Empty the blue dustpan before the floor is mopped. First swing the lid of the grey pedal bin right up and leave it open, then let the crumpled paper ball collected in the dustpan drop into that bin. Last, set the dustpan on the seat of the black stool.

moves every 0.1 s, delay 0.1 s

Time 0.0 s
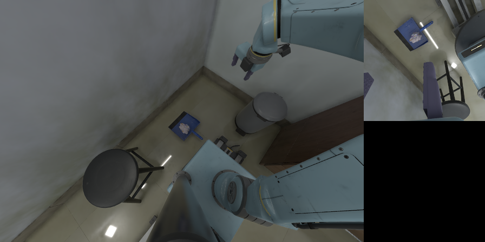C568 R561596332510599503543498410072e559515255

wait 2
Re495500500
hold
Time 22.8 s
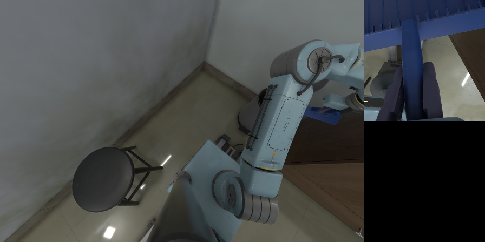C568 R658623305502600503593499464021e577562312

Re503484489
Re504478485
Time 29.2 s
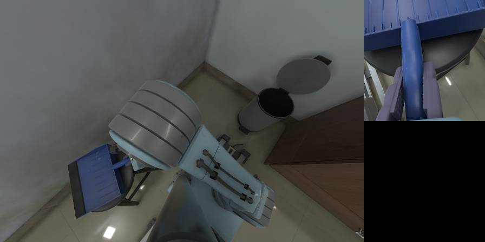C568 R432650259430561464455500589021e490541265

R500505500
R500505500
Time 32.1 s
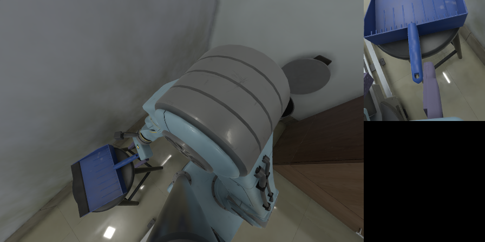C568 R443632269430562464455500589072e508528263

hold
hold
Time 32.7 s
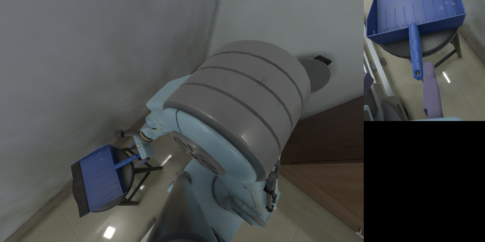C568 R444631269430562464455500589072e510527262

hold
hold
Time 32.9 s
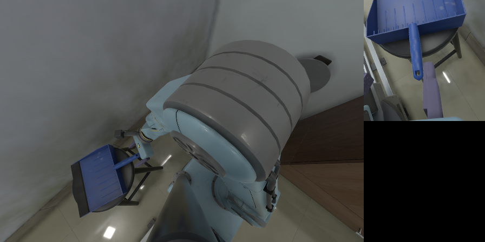C568 R444631269430562464455500589072e510527262

hold
hold
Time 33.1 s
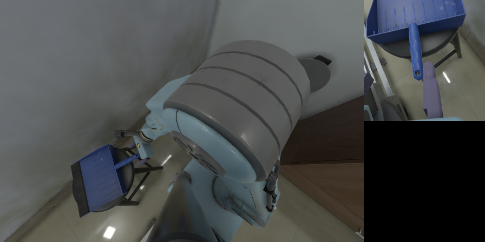C568 R444631269430562464455500589072e510527262

done
